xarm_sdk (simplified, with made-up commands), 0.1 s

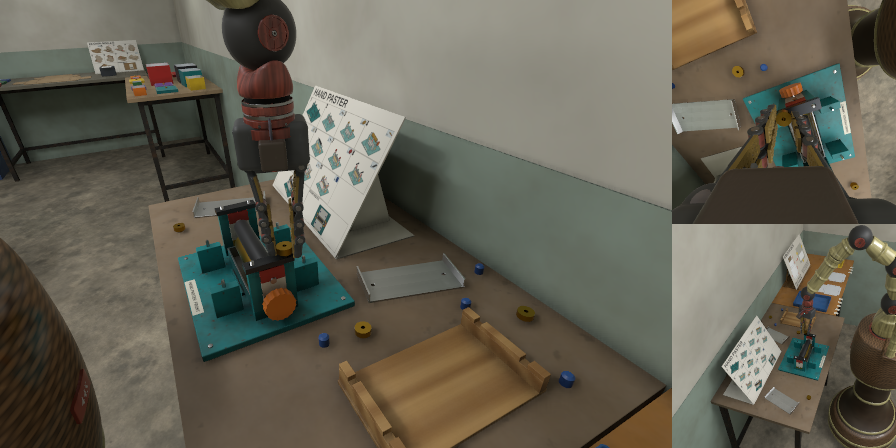R 480 96 140, 0 1 -100, -98 20 0, 23. Base. Camera 388 -384 433, 30 82 -49, 93 -36 -3
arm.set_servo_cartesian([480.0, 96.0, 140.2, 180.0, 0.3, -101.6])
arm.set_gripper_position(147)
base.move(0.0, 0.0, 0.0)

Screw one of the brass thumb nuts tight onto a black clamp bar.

arm.set_servo_cartesian([480.9, 96.9, 139.6, 180.0, 0.2, -129.1])
arm.set_gripper_position(84)
